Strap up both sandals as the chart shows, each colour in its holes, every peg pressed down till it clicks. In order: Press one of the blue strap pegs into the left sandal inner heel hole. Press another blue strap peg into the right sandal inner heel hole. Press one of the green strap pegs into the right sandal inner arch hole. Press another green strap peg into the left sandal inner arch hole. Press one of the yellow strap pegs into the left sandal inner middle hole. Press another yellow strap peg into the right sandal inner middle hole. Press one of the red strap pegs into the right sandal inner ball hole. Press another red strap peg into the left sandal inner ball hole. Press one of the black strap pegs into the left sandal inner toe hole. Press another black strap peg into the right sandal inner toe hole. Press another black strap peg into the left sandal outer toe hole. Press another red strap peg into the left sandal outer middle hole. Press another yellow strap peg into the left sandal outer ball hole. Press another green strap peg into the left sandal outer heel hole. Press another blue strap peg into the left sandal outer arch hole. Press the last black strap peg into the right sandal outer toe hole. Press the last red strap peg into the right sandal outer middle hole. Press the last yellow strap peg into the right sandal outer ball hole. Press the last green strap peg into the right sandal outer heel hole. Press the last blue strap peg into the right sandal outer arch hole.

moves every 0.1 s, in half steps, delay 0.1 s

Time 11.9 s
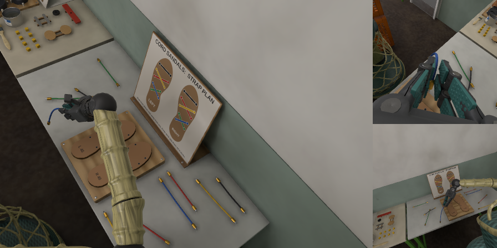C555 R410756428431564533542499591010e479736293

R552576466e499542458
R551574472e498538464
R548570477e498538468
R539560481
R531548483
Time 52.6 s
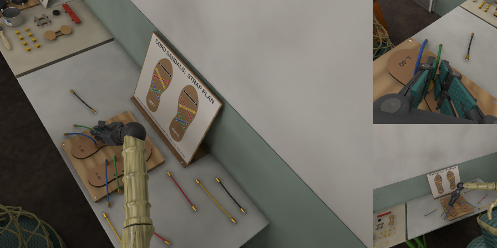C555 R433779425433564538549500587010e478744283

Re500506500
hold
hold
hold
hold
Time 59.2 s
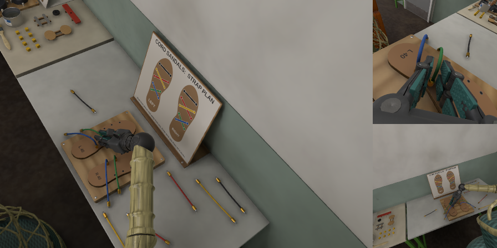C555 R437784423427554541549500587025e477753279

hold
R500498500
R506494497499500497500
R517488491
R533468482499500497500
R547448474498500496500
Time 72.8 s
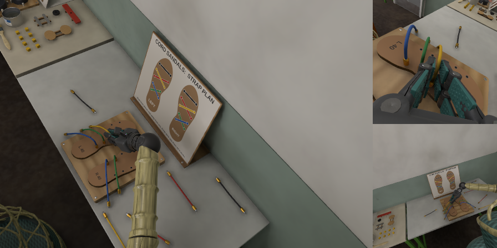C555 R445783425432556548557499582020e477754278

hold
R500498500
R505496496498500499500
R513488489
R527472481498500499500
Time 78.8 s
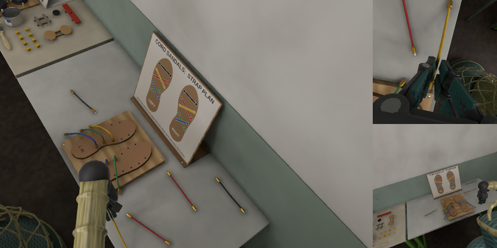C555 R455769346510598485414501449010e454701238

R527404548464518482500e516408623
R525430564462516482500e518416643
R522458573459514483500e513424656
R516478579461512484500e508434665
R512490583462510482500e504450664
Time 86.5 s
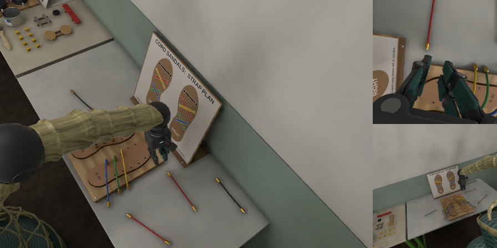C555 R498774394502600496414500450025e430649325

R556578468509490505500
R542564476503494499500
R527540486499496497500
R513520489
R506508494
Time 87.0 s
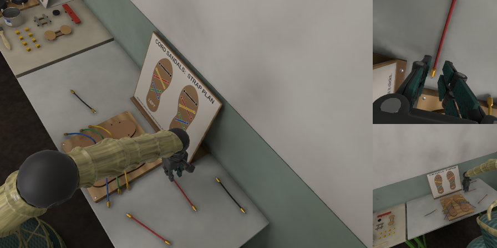C555 R509788388500600499417500445025e441658321

hold
hold
R498514499500496500500
R497530498
R499536497502496501500
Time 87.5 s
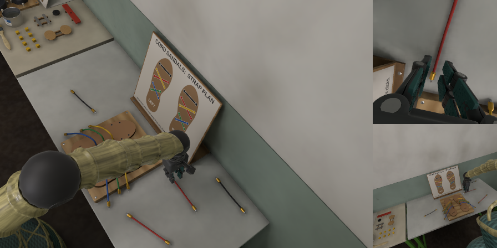C555 R509791388500600500418500443025e442660321

R498532499e515516497
R498522499e511512497
R497514501500500500476
R499506502
hold
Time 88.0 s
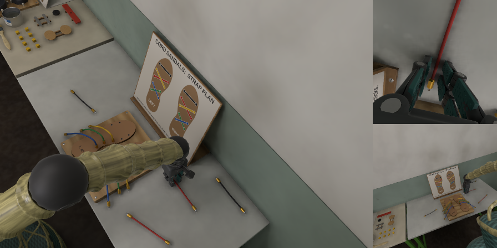C555 R509797388500600500418500442011e445663322

hold
R500498500
R498488499498502499500
R495470497498504496500
R490440497492506493500
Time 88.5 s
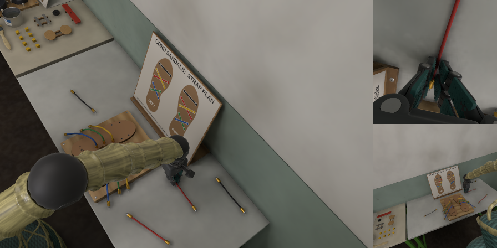C555 R508794387501600499418500443010e443661322

R488410497484508491500e438446526
R480386498474512485500e412434551
R471376494465514480500e391432571
R453382500458516477500e398446568
R438400510453518477500e414466568
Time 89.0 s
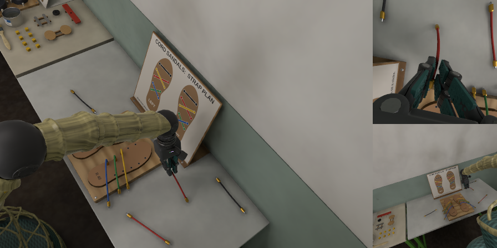C555 R501765386514596474412501453010e420644334

R427432527445518475500e429488590
R415460543440518476500e442512610
R409490556445514479500e446530624
R412516555456512484500e443540624
R422542550473510491500e457542605
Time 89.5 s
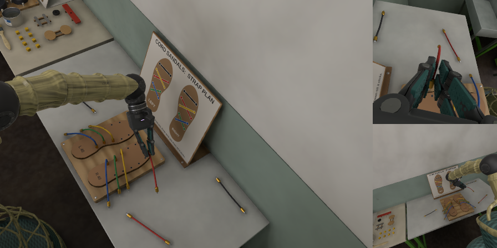C555 R480757397525569432406500466010e402647362

R434560545486508496500e478540577
R447570543e509538547
R458570545e534540525
R470562540e531536523
R476552533e514532527
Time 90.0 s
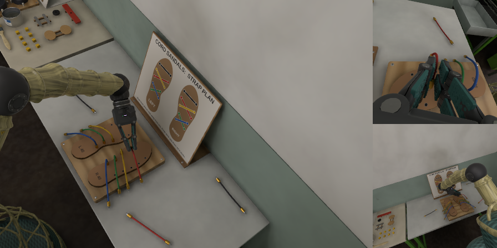C555 R467774409524564427405500469010e404658376

R482536522
R488520512
R496508502
R500502500
hold
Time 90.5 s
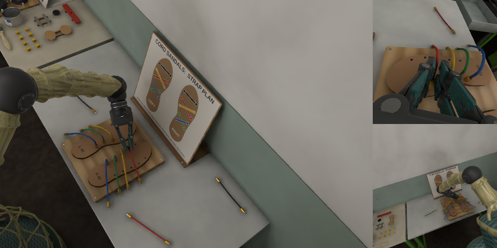C555 R464779412524564427405500469010e405661379

hold
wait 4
R501498498
hold
R500500500
hold
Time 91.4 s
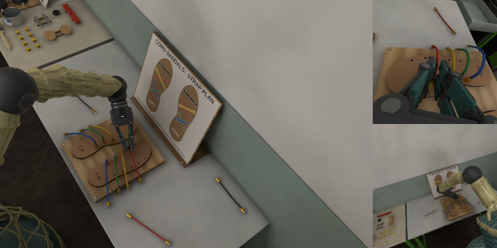C555 R464779412524564427405500469010e405661379

R499502502497500498500e507508504
R499506506487500495500e517524515
R499510506482500494500e521532519
R500514504
R499510502
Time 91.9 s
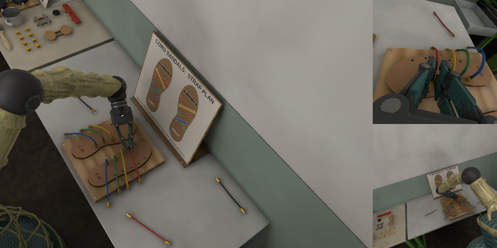C555 R464781413525557422405500469010e408666382

R498506499
R498506499
R499506502
R497504505
R497504510
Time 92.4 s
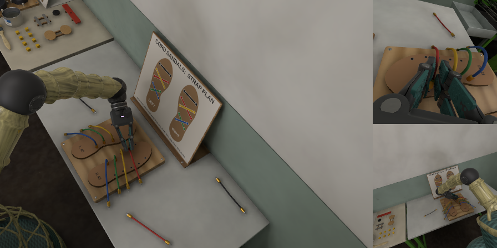C555 R464782413525557422405500469010e408667383

R496504511
R494502515
R494502518
R494502518
R494504515
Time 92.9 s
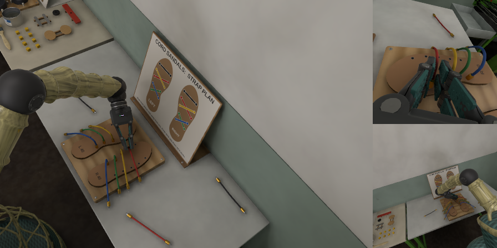C555 R464782414526556421405500469011e407668384

R495504513
hold
hold
hold
R498506503
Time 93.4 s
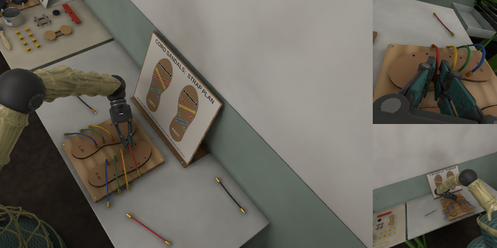C555 R463782416526556421405500469011e407668385

R499510502500500500500
R499514502e508508502
R499516502
R499520502
R499520502
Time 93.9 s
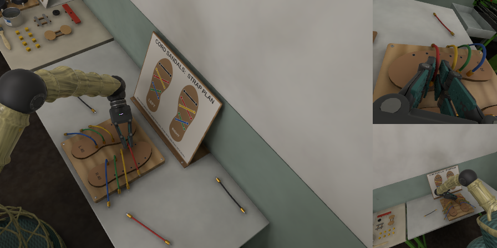C555 R463783416526555421405500469011e407669385

R499518502
hold
R500514500
R500508500
hold
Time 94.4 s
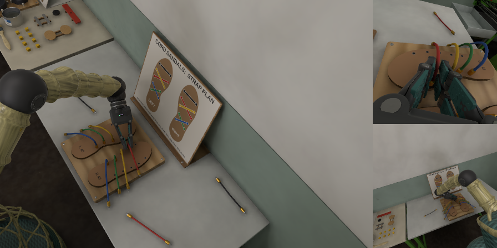C555 R463784416526555421405500469011e407669385

hold
R500500500500500500500
hold
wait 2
R500500500500500500514
hold
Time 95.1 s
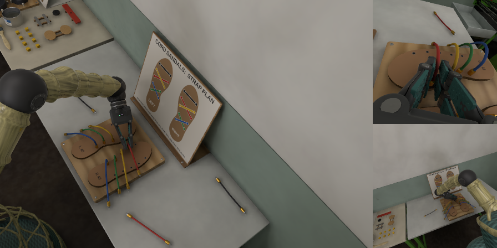C555 R463784416526555421405500469013e407669386

hold
hold
R498498503
R495494513502500501500
R490480524
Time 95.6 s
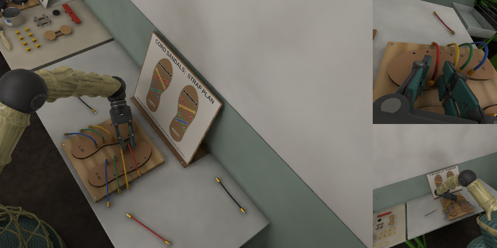C555 R463783417526556421405500469025e407669386

R486460536503498499500e491488495
R486440531508496502500e515472462
R493426508521492508500e529442419
R505428473534486513500e512412389
R512442435543480518500e481392373
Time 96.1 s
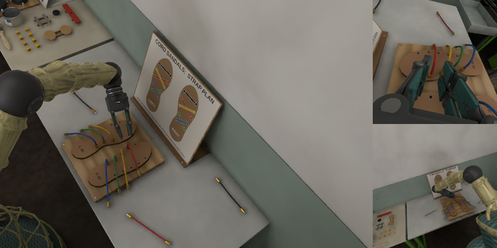C555 R461768421527568432407500463025e408657371

R517460412547478523500e462390362
R523482389553476529500e463400349
R530502369556472535500e480418333
R532516361553470536500e505444329
R532524366547472534500e532472331
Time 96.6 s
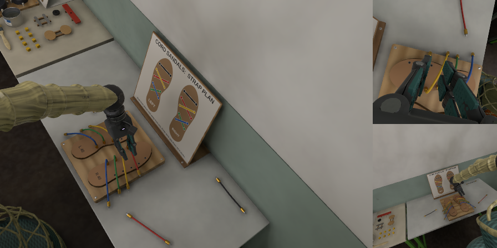C555 R467765390515597479419500441025e402633330

R530536374534472529500e546496353
R528546382522472522500e540506396
R524554391512474512500e529510438
R519560400502476504500e531516451
R516560414499480502500e536520458
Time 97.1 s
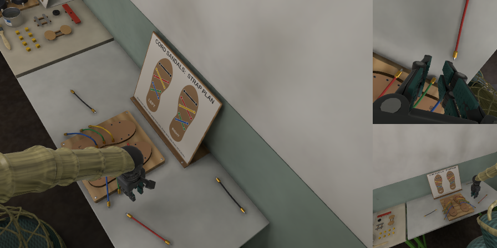C555 R474779358500600501437500423025e413635302

R515554430498484499500e534518469
R511540453498490499500e523512484
R503524474498496499500e512508495
R500510488e503504502
Re501500503
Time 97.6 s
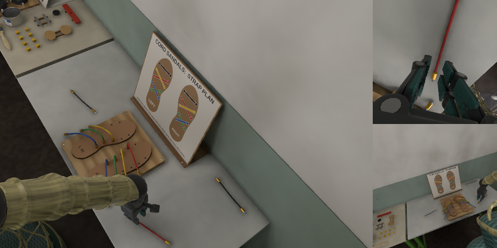C555 R476788347500600501443500418025e419638296

R500500500
hold
hold
hold
R497516498500498500500
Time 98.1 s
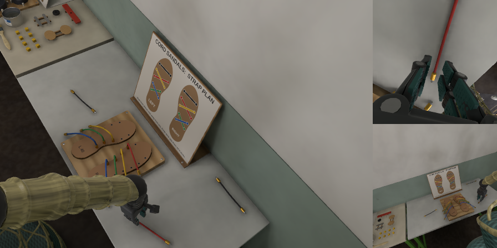C555 R476788346500600500443500418025e419638297

R495530497498496499500
R497536498498496499500
R497530501
R496522500
R498514499500500500475
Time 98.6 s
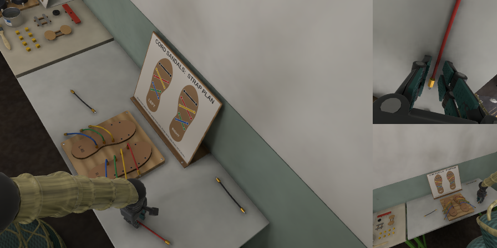C555 R475796346500600499445500416025e423641301

hold
hold
hold
R499500502500498500500
R501490503500492500500
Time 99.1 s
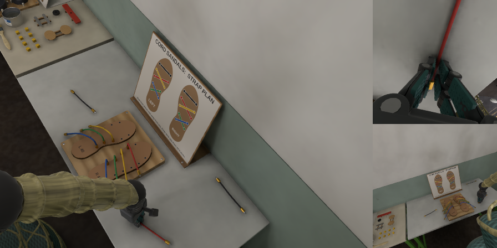C555 R475797346500600499445500416010e423641301

R502476504500486500500
R503450506500478500500e482490455
R503426511500468500500e473486443
R503406515498460499500e467482434
R504392521499454497500
